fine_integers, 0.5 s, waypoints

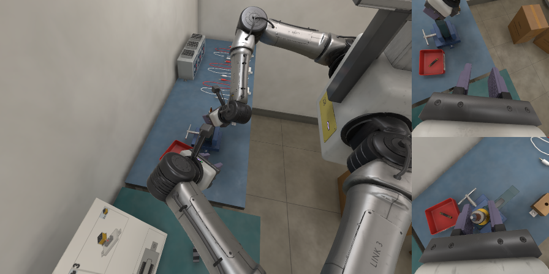R 490 6 167, 65 -36 -67, -48 -88 0, 31. L 411 295 279, -31 -68 -67, -91 41 0, 36. Base. Camera 361 558 735, 16 -61 -78, -96 -29 3
48989,624,16708,26141,-6692,11571,3109,41096,29475,27946,12836,-19977,5744,3555,0,0,0

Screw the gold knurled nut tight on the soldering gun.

48629,432,16687,17564,-16952,7842,0,41082,29440,27909,12835,-19971,5751,3555,-1,-2,0
